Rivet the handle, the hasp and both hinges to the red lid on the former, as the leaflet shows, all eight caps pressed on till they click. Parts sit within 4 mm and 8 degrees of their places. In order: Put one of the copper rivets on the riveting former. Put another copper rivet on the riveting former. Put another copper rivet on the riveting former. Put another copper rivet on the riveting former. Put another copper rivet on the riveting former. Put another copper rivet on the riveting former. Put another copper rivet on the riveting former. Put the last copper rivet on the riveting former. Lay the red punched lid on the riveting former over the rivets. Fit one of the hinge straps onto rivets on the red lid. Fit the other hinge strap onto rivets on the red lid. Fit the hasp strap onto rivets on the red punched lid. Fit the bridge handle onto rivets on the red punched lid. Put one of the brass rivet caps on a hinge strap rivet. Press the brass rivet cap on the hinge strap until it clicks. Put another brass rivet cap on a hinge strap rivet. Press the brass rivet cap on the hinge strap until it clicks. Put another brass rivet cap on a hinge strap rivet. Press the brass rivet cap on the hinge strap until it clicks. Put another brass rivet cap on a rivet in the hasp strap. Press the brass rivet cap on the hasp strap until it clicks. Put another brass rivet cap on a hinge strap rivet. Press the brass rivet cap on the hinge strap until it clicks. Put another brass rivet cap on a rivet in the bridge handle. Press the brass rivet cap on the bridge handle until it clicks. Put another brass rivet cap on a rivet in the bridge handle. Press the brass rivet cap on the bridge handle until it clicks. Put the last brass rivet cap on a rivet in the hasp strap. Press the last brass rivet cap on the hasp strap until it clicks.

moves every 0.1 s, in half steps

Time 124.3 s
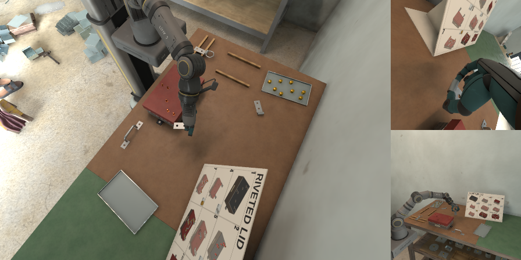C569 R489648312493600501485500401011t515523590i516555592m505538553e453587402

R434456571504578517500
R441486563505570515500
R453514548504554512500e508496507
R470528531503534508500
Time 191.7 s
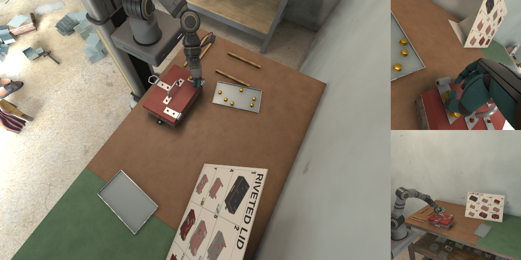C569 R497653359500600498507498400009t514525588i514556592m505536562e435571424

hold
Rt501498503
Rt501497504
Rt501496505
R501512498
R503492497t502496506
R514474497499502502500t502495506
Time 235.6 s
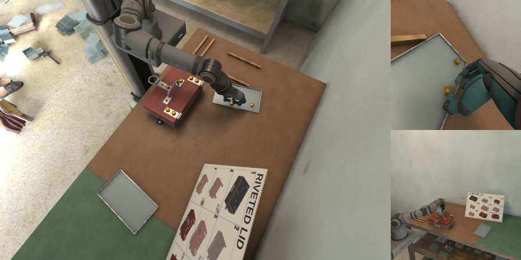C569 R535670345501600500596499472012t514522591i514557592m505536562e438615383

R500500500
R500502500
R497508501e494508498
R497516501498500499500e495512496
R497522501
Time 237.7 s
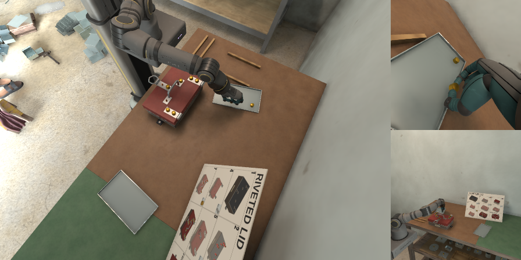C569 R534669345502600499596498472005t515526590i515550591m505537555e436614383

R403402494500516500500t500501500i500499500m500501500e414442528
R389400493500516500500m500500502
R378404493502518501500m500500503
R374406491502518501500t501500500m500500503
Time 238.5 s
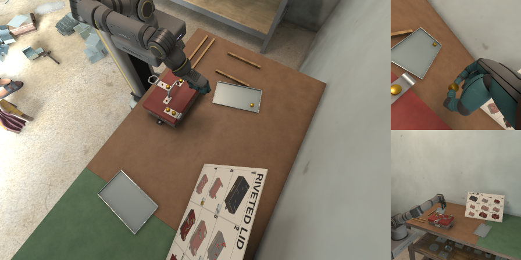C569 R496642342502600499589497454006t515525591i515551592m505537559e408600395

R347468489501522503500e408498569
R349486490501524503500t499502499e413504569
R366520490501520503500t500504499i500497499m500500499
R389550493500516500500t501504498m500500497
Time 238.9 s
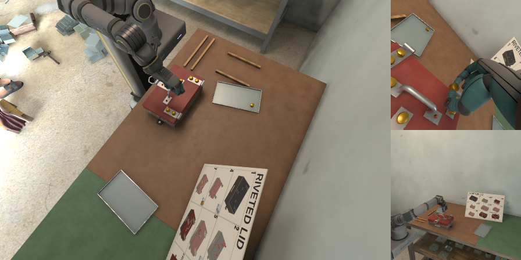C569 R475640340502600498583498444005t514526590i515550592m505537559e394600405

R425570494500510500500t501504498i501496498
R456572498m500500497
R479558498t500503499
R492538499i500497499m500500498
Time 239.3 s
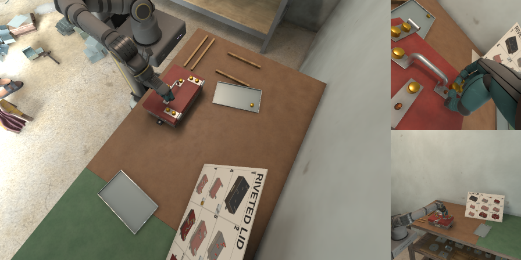C569 R467649339502600498581497441005t515526590i515550591m506537556e388604409

hold
hold
Rt500502499
Rt500501500i500498499m500500501
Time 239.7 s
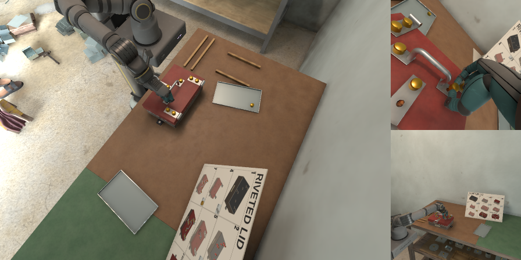C569 R467652339502600498581498441005t514526590i515550592m506537555e388604409

Rm500500502
R503500499
Rm500500502
R504504500t500501500i500499500m500500503
R505510498t501501500
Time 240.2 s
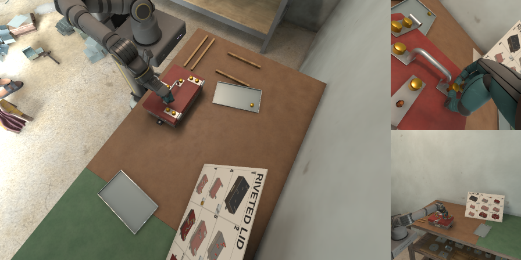C569 R467652339502600498581498441006t514525591i515550592m506537558e388604409

R504516500m500500502
R503520499t500501500
R503518499i500499500m500500499
Rt499500500i500501500
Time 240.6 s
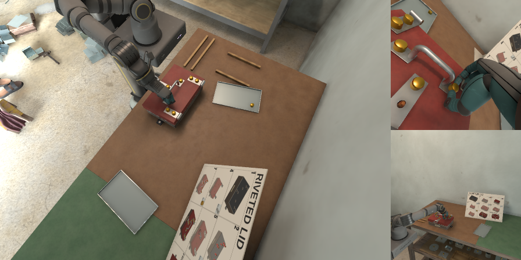C569 R467654339502600498581498441006t515525591i515550592m506537559e388604408

Rt500499500
Rt500497500i500502500
R500502500t500496500i500503500
Rt500497500i500504500m500500501
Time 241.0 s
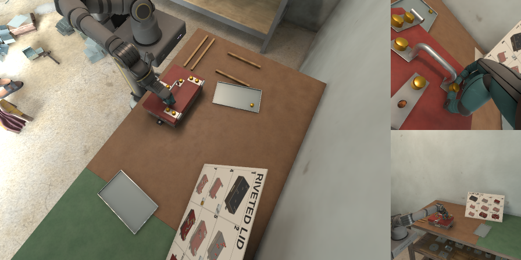C569 R467655339502600498581498441010t514522591i515553592m506537558e388605408

Rt500500499m500500502
Rm500500503
R503496499t500502500
R503484499i499500499m500500502
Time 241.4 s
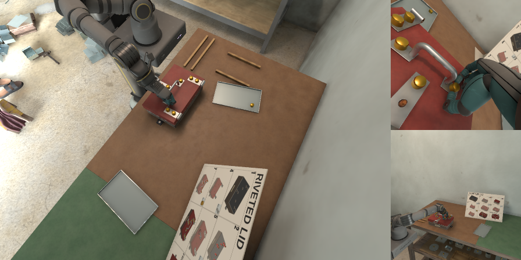C569 R467655339502600498581498441011t514522590i515556592m506537561e388605408

R503470497
R513470490502500501500
R523478485
R524496484
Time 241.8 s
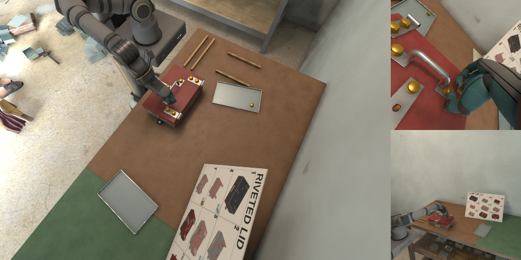C569 R468652339502600499581498441010t514523591i514555591m506536562e390604407

R517514490e511506483
R506524496e502512490
R500528500
hold
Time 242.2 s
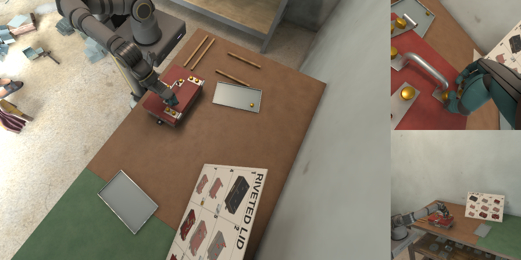C569 R470653337501600499581498441010t514524589i514555591m506536562e391604405

hold
Rt501499502
R503518499t501498503
Rt501498504
Rt501497505
R503514497
R507494492t501496505
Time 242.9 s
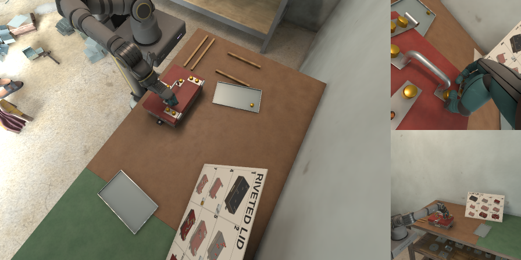C569 R470653337501600499581498441009t514525588i514555591m506536562e391604405

R517472485499496502500
R545460462495486502500t501496505
R575454439488476504500t501498503
R601454419483468504500t500501499e591520416
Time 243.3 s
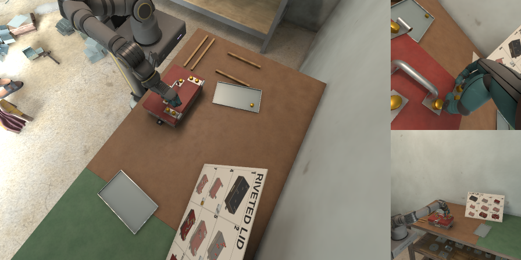C569 R473650334500600498583499444013t515521593i514555591m506536562e395604401

R615460410481464505500t500502497e613528409
R621464406480462507500t499502497e631534412
R625466407479460509500
R632472416477456508500
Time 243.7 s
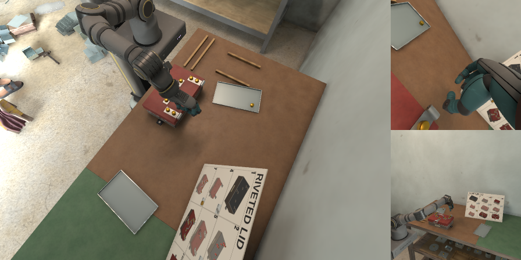C569 R491643319498599488593497462011t514523590i514555591m506536562e413609388

R639478430477454508500
R649486455474450507500
R653498483474450507500i500501500
R652510517471450504500
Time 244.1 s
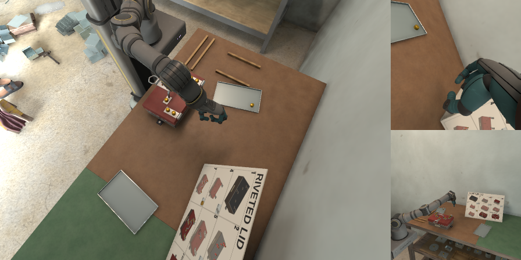C569 R512640311499597477599498486011t514523590i514556591m506536562e441613383

R645520546472450500500
R633530572473452498500e530520499
R624536590475456497500t500499500
R615540601478458496500
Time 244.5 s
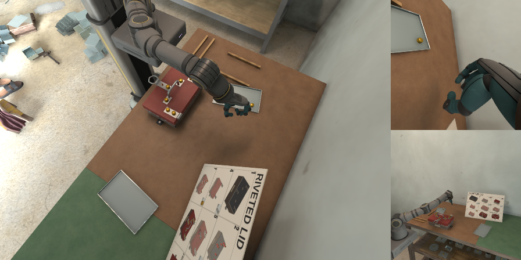C569 R533644319506593464599498512011t514523590i514556591m506536562e451616384

R609544605480460496500i500501500
R601556604480458496500
R592570599480460496500
R577588582484468496500e511540494
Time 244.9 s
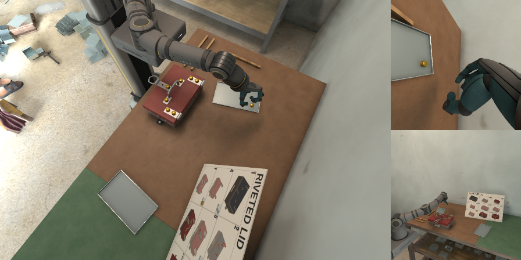C569 R549651334516589457595498532012t514522590i514557591m506536562e451618384

R558600561e511546494
R538598539496490499500
R521586523
R508560512
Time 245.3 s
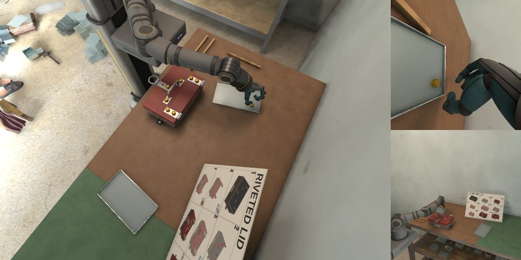C569 R557665342521587455591499540012t514522590i514557591m506536562e453624383

hold
hold
R500504500
hold
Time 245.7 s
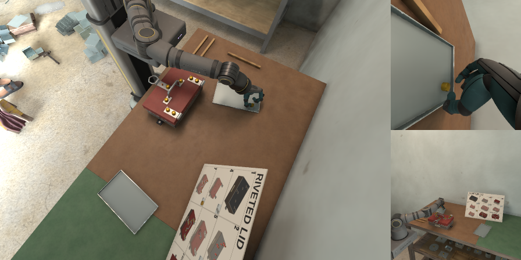C569 R557670343521587455591499541012t514522590i514557591m506536562e453626383

hold
R500508500500498500500
R500516500
R500522500
R500524500t500502500i500497500
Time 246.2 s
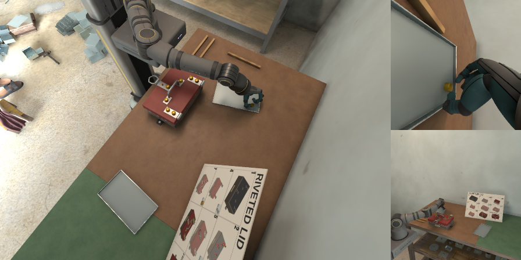C569 R557671343521587455591499541012t514522590i514557591m506536562e453627383

R500518500t500505500i500495500
R500512500
R500506500i500496500
Ri500498500
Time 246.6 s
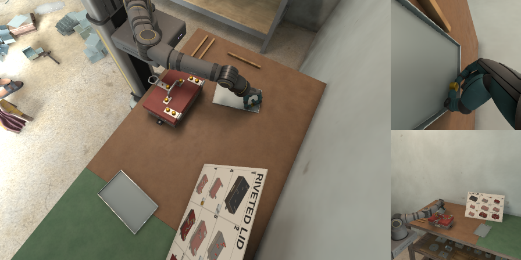C569 R557674343522587455591499541006t514526590i515553591m506536562e453628383

Rt500499500i500499500
Rt501500499i501497499m500500499
Rt501504498i501494497m500500497
Rt501507497i501492496
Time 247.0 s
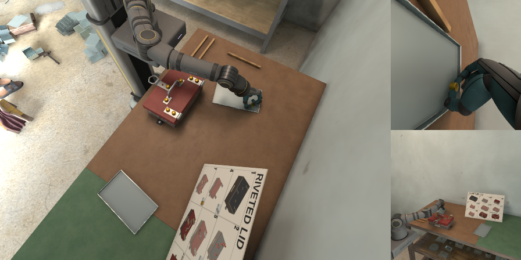C569 R557674343522587455591499541005t514526590i515551591m506537561e453628383

Rm500500497
Rt501505498i501495499m500500497
R498496499t500503499i500498500
R496478500t501503499m500500497
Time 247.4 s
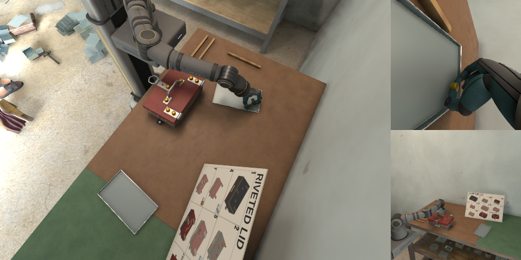C569 R557674343522587455591499541004t514527590i515550591m506537557e453628383

R484456502500498500500t501504499i501497499
R454436508501494498500t500502500i500498500m500500498e445472491
R417430515500490500500t500501500m500501499e408470488
R386430517500488500500i500499500m500501500
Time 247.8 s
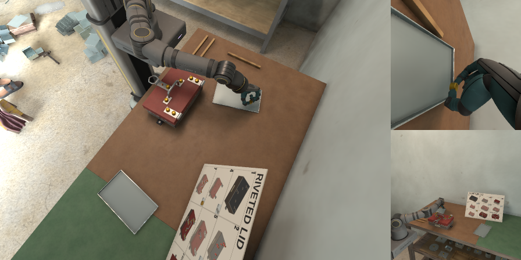C569 R554668343522587455590498543005t514526590i515551592m506537555e447625382

R369434522500486500500t500501500m500500501
R362436523500486500500i500498499m500500502
R359438526500484500500t500502500i500497499
R357440525500484500500m500500502e368496525
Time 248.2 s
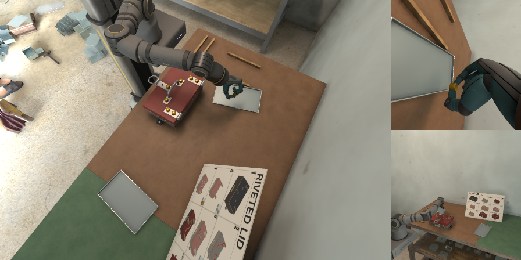C569 R535658346526586457588498548006t514526590i515551592m506537556e427620381

R355444525502484501500i500498499
R355446525502484501500t500501499m500499502
R355448525501484503500
R352452526501482503500i500499500m500500502
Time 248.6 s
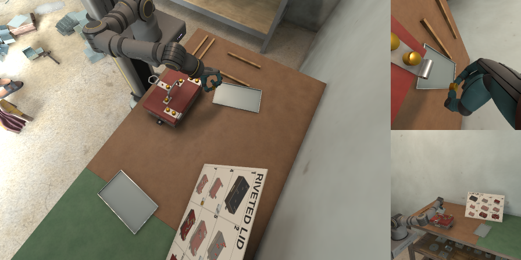C569 R511649350530586459583498556005t514525591i515550592m506536558e408621386

R352456526502484501500t501501500e401518556
R350458525502482501500e409528557
R350462525502484501500m500500501
R350466527502482501500
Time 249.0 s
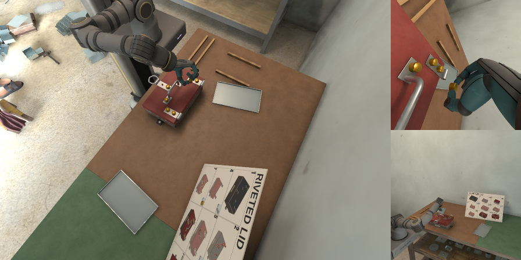C569 R489642353533586462578498563006t515525591i515550592m506537560e394624394

R352478526500482500500
R366506523500484500500
R389538519500488500500m500500501
R424560513501492503500
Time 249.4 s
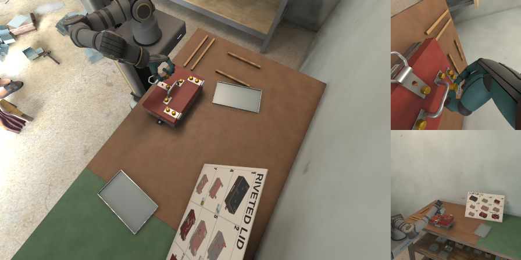C569 R469641356536586464573498568006t515525591i515550592m506536560e383629404

R456568508
R480554503
R493536502
R498518499e499516502
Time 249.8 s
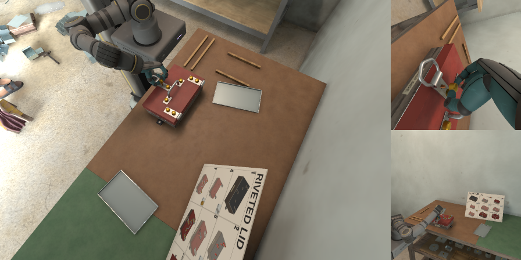C569 R463650357536587465572498570006t515525591i515550592m506536561e380634408

hold
hold
hold
hold
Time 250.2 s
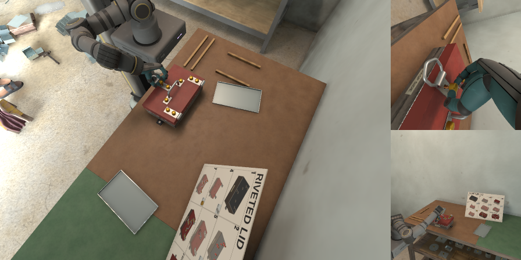C569 R463651357536587465572499570006t515525591i515550592m506536561e380635408

hold
R504504500
R504508500
R504514500
R504518500t500501500
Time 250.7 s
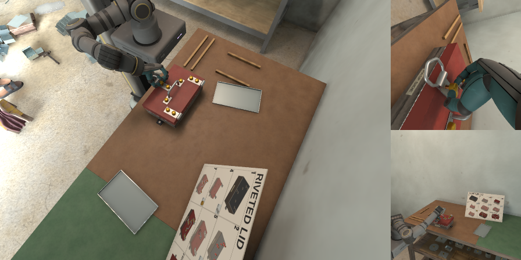C569 R463652357536587465572499570006t515525591i515550592m506536561e380635408

R503516499i500499500
R503512499t500499500i500501500
Rt500498500i500502500
Rt500498500i500502500
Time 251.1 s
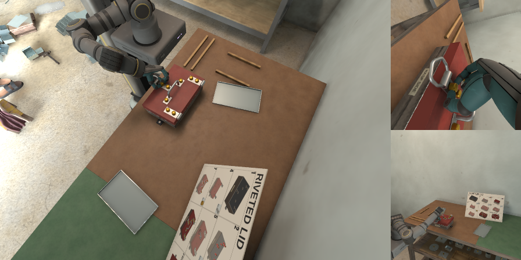C569 R463654357536587465572499570007t515524591i515551592m506536561e380636408

Rt500497500i500503500
Rt500498500i500504500
Rt500500499m500500501
Ri500502499
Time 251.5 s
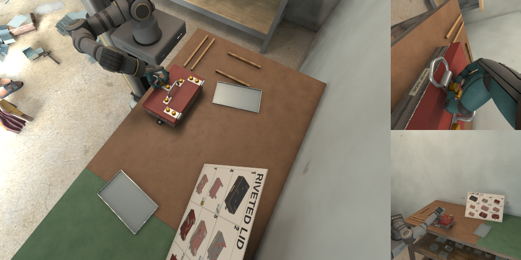C569 R463654357536587465572499570011t515523590i515556592m506536562e380636408

R502498501
R502486501
R502474501502500501500
R507474505513500511500
R514480508525500523500
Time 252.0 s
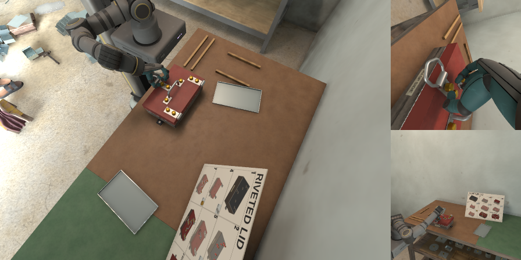C569 R463652357535587466572498570011t515523590i515556591m506536562e380635408

R519490512536498534500
R522496511539500537500
R518506509531500530500
R511516504
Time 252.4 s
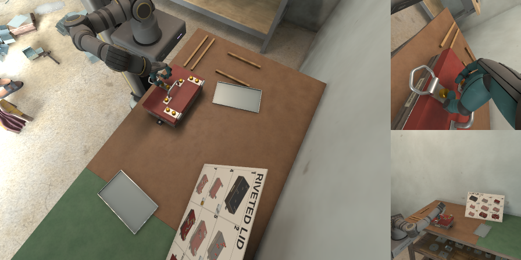C569 R465651360519597483572498570011t515523590i515556591m506536562e387626400

R506524500
R501526496
R501524496t500500501
Rt500499502
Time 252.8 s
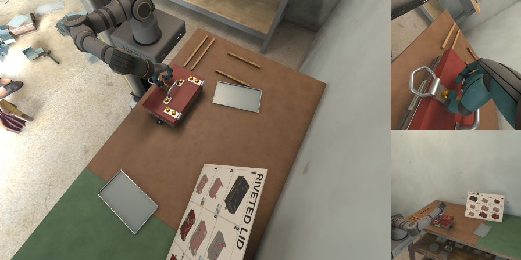C569 R465653360516598486572498570009t514524588i515556591m506536562e388625399

hold
R505518498t501498504
Rt501497504
Rt501497505
R505514498t501496506
R505496498e501512498
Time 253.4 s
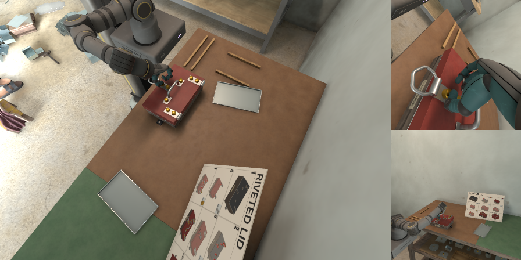C569 R465653360515598486572499570009t514525588i515556591m506536562e388625399

R505476498t501495506e503498499
R505460498t501495506e505490498
R503448499t500495505e508480497
R502456501t500499500
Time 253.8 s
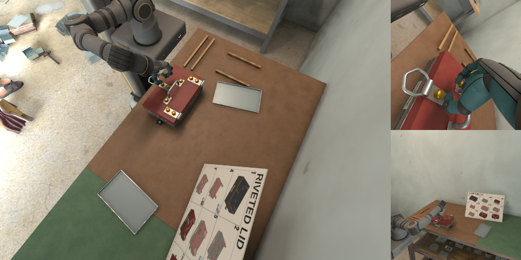C569 R466649359515598486572499570014t515520594i515556591m506536562e389624399

Rt499503497
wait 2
Rt500501499
hold
B500499500
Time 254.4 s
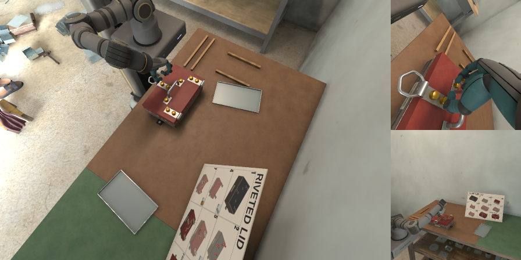C569 R466646360516598486572498570011t514523591i515556591m506536562e389623398

B500491500
B501478499
B501469499
B501473499
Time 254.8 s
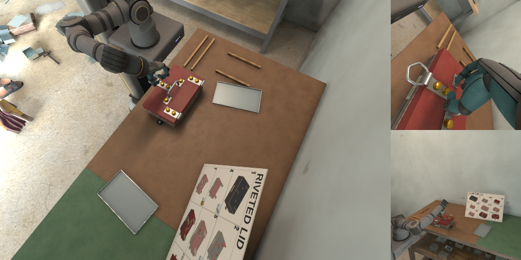C569 R462646353516598486572498569011t514523591i515556591m506536562e386623392

B501486499
hold
hold
hold
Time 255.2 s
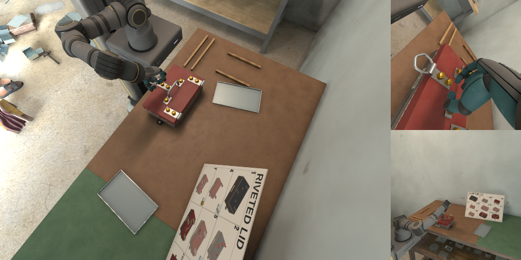C569 R461645350516598486572498569011t514523591i515556591m506536562e384623389

R499500497
hold
hold
R505478498
R510458491500506500500
